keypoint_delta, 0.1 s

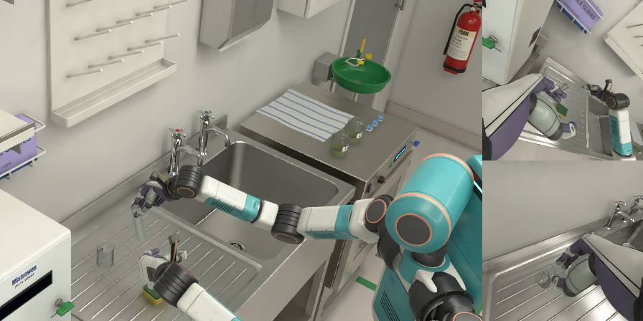R -132 1290 1614, -55 80 -24, -21 14 97, 21, tips 15 27 122, 24 63 123, 6 63 123, -7 28 64, -17 30 57. L -21 1112 1236, 38 34 86, 89 -41 -23, 52, tips 15 -14 122, 24 -81 123, 6 -81 123, -8 -31 78, -18 -32 70. Camera 1511, 8 55 83, 99 -13 0

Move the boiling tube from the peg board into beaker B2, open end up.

R500503500496502514502498486t500516495i499494499m500488495r500500498l501500501 L499503500504497500496501502t500500500i500500500r500500500l500500500
